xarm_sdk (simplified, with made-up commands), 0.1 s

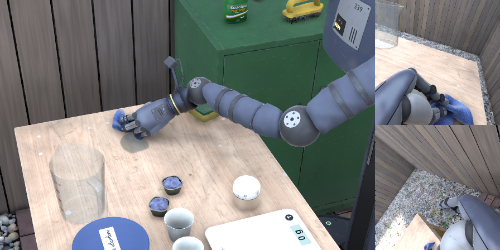R 426 -418 1233, 67 67 -32, 57 -74 -36, 96, tips 15 -12 123, 21 106 124, 4 106 125, -13 107 122, -28 104 102. L 649 -167 901, 49 -60 -64, -81 -58 -9, 0, tips 14 -36 126, 26 -49 125, 6 -54 125, -10 -43 56, -22 -42 51. Camera 944 1171 1893, -27 -76 -59, -95 32 1
right.set_servo_cartesian([425.6, -418.3, 1233.4, -131.9, -60.9, -6.9])
right.set_gripper_position(850)
right.move_thumb(14.9, -12.0, 123.1)
right.move_index(21.1, 105.6, 124.2)
right.move_middle(3.9, 106.3, 125.3)
right.move_ring(-12.5, 106.7, 121.6)
right.move_little(-28.1, 104.4, 102.2)
left.set_servo_cartesian([649.3, -167.5, 900.9, -172.2, -50.1, -60.6])
left.set_gripper_position(0)
left.move_thumb(14.2, -36.4, 125.5)
left.move_index(25.6, -48.7, 125.2)
left.move_middle(6.3, -53.6, 124.8)
left.move_ring(-10.1, -43.2, 55.9)
left.move_little(-21.9, -41.8, 51.1)

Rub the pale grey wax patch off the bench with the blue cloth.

right.set_servo_cartesian([427.6, -418.2, 1232.8, -132.0, -60.8, -6.9])
left.set_servo_cartesian([684.0, -142.3, 897.6, -172.6, -49.7, -60.2])
left.move_thumb(16.5, -56.0, 118.7)
left.move_index(21.4, -39.5, 121.8)
left.move_middle(5.7, -47.7, 121.9)
left.move_ring(-10.2, -43.5, 55.7)
left.move_little(-21.5, -41.9, 51.2)
